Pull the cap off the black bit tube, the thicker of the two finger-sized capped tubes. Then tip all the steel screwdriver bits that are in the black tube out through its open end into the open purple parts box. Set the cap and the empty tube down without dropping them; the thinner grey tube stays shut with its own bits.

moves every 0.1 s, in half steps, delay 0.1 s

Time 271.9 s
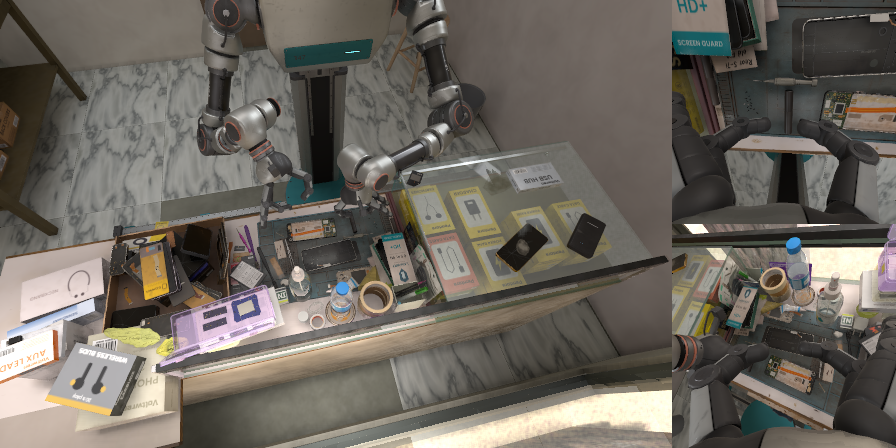C561 R478686369550568447418519446030t500475629i523602629m500523630r477602629e406706444 L520732388509599491401507485027t500523629i523397629m500479631r477398629e586677437

R499510498503504503500 L502532499513492499500
R500504500 L500514500
hold
hold
R500500500
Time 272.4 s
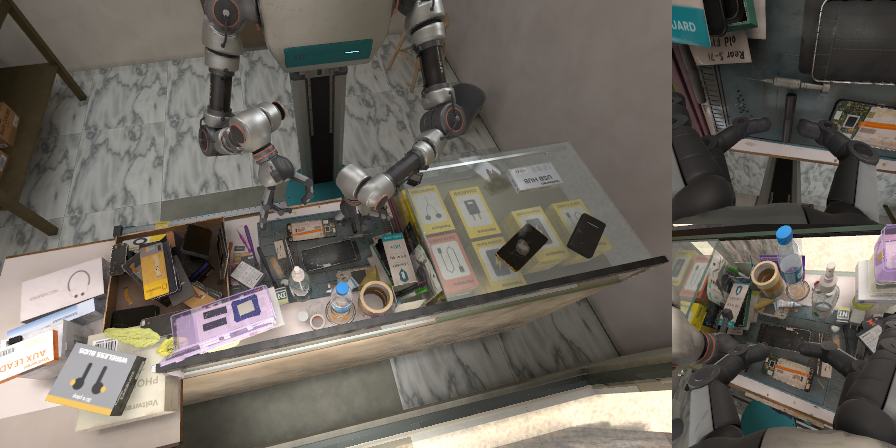C561 R478689369547571447416518450030t500475629i523602629m500523630r477602629e407706444 L520739387510599502403510479027t500523629i523397629m500479631r477397629e581679436

L500502500
L502514499
L502528499
L500538500
L499542498
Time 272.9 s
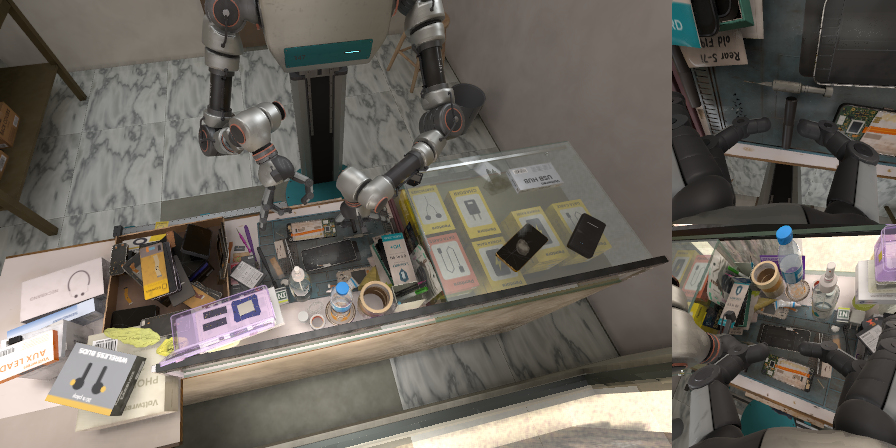C561 R478689369547571447416518450030t500475629i523602629m500523630r477602629e407706444 L520744387510599502403510480027t500523629i523397629m500479631r477397629e580680437

L499534498
L500524500
L500516500
L500510500
L503508501499498498500t500501501
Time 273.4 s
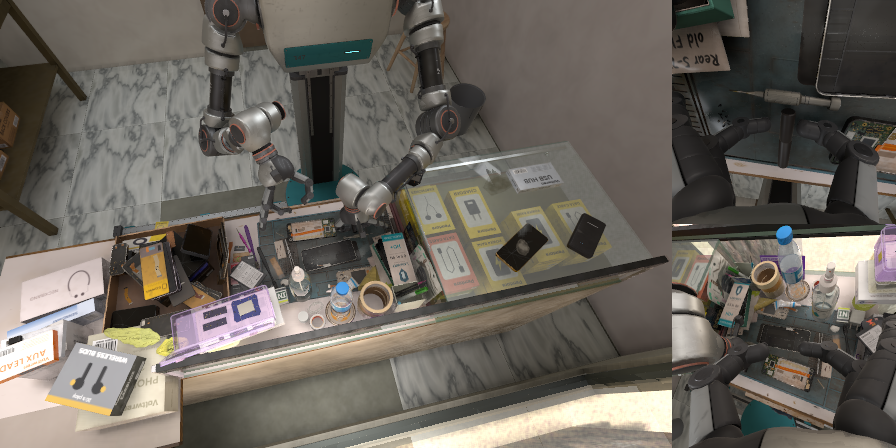C561 R478689369547571447416518450030t500475629i523602629m500523630r477602629e407706444 L520750387510600502403510480026t500522628i523397629m500479631r477397629e579682438

L503508501
hold
Lt500502503
Lt500500502m500503500
L504504500t500497502m500505500
L504502500m500505500
Lt500497501m500505500
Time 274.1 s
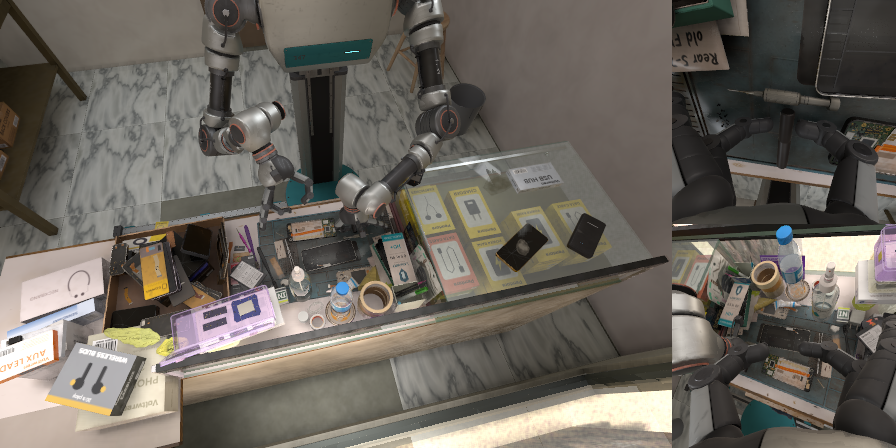C561 R477689369547571447416518450030t500475629i523602629m500523630r477602629e407706444 L520750387510600502403510479021t500521628i523397629m500482631r477397629e579682438

Lt500497501m500505500
L503504501t500497501m500505500
Lt500497501m500505500
Lt500497501m500505500
Lt500501500i500500501m500502499r500500501
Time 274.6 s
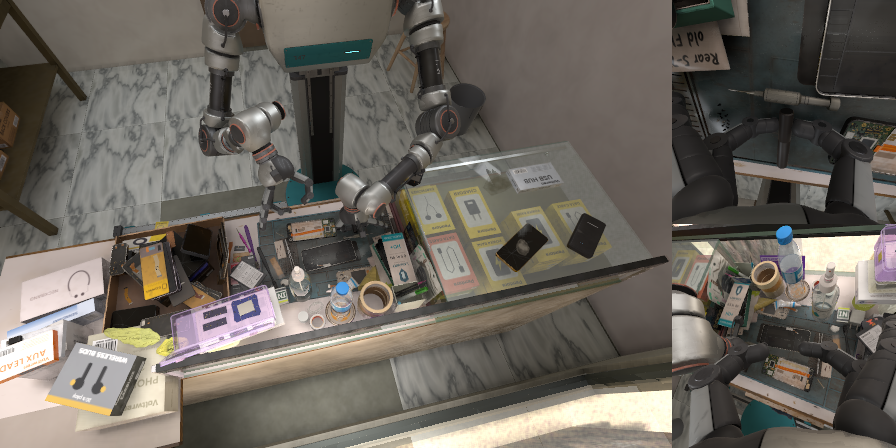C561 R477689369547571447416518450030t500475629i523602629m500523630r477602629e407706444 L520750387510599502403510479011t500517629i523397629m500488631r477397629e579682438

L503502501t500498499i500504503m500506496r500504503
L503498501t500496497i500506505m500509493r500506505
L503492501i500509507m500509494r500509507
L502482499t500494497i500506504m500509495r500506504
L500462500i500503502m500509497r500503502
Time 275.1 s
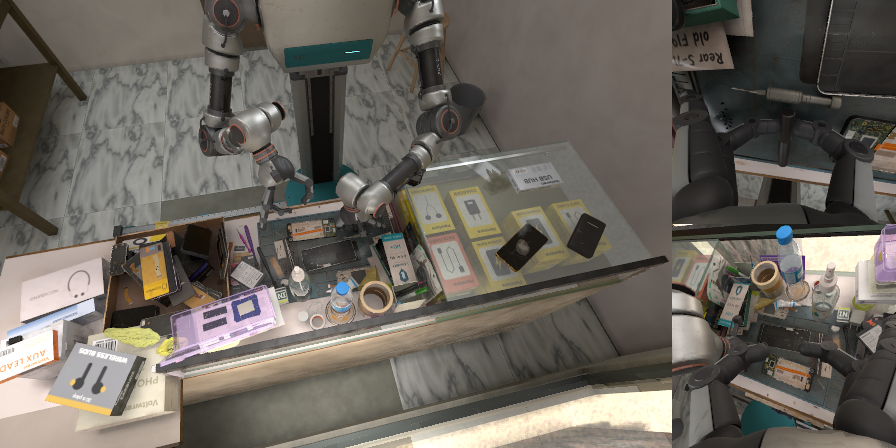C561 R478689369547571447416518450030t500475629i523602629m500523630r477602629e407706444 L520749387510599502403511479009t500517628i523408638m500490629r477408638e579682438

L500442500499502503500
L498420496494504507500i500499499m500509496r500499499e526482496
L498406494485506511500
L500416494478508515500
L499434492473510520500
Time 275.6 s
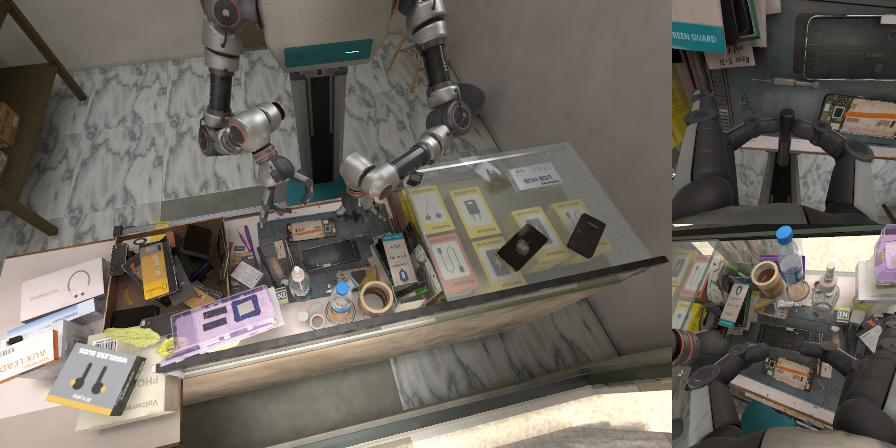C561 R478689369547571447416518450030t500475629i523602629m500523630r477602629e407706444 L520729386504600493402503482009t500516628i523415643m500490630r477415643e585677437

R506500504499500498500 L498448490472512522500
R513502510500498496500 L497454488472512522500
R523504519503496492500 L498456490472512522500
R532504526504492488500 L498454490472512522500
R542504533502490484500 L498454490472512522500
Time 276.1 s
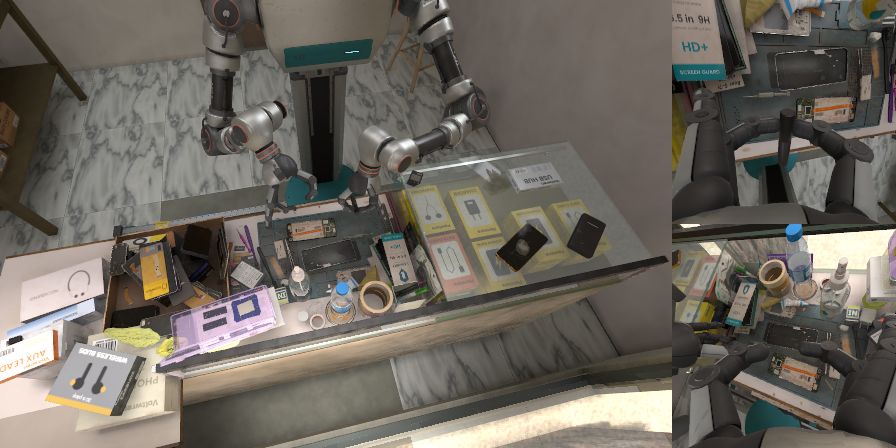C561 R481689372551569449418523448030t500475629i523602629m500523630r477602629e408707446 L519715383482593468402480495009t500516628i523416643m500490630r477416643e599675442

R548506539503490481500 L498456490470510521500
R551506540503490481500 L498456490470510521500
R549508540503490481500 L497454488470512523500e533512538
R549508540505490481500 L497456488472512522500
R548508539505490481500 L499458487472512522500
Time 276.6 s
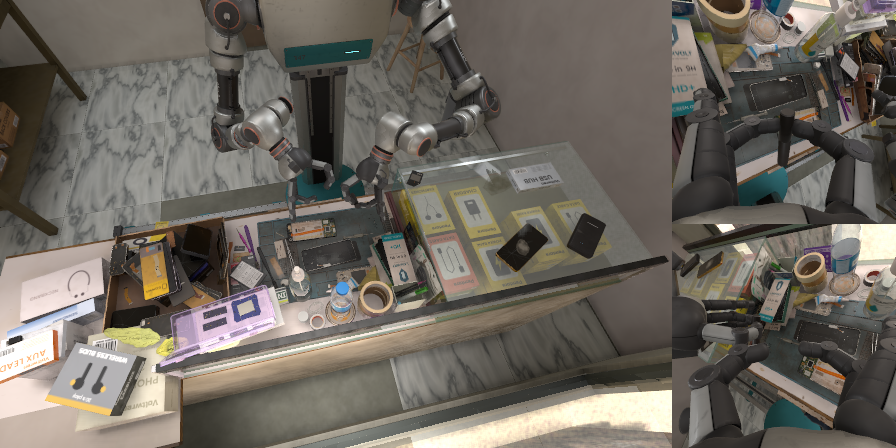C561 R495691383567560457428538442030t500475629i523602629m500523630r477602629e413712455 L518702379460575447409461514009t500516628i523416643m500490630r477416643e609677451

R544506534503490481500 L500458489470512523500
R538504530502490484500 L498460490472510520500
R526504522503494490500 L497468493478508515500
R516504513501496493500 L498480494486506512500
R507502506 L498492496
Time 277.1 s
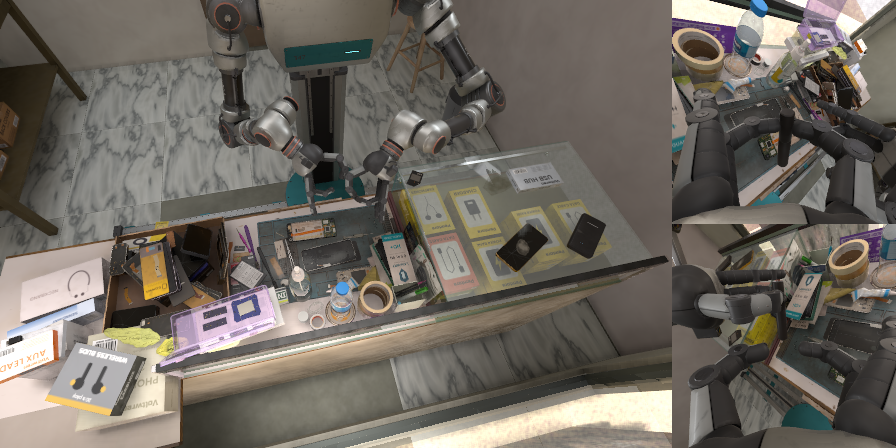C561 R505692391578552464439549438030t500475629i523602629m500523630r477602629e418715463 L517691377444553437418452532009t500516628i523416643m500490630r477416643e616679459

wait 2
L500500500
R502502499
R508506494
R517512489499498503500
R529522482497498503500
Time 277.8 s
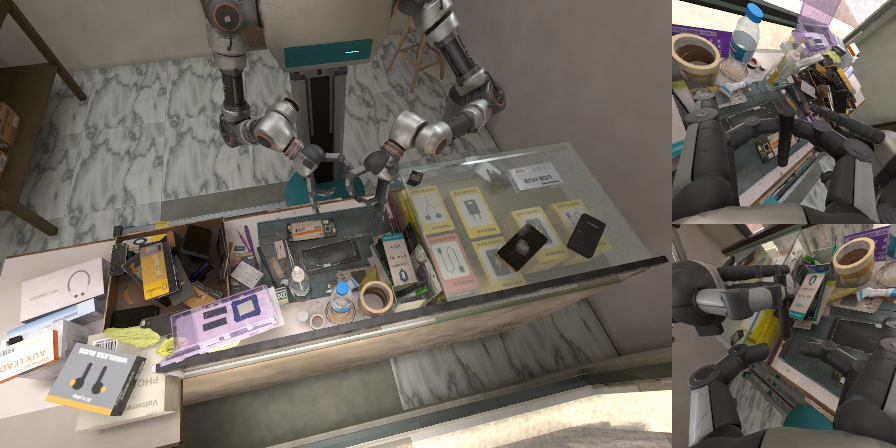C561 R506693391578551464440549437030t500475629i523602629m500523630r477602629e418715464 L517691376442551436420451533009t500516628i523416643m500490630r477416643e617679461

R538530478497498503500
R537528480
R529520486498498501500
R519512492
R509506496
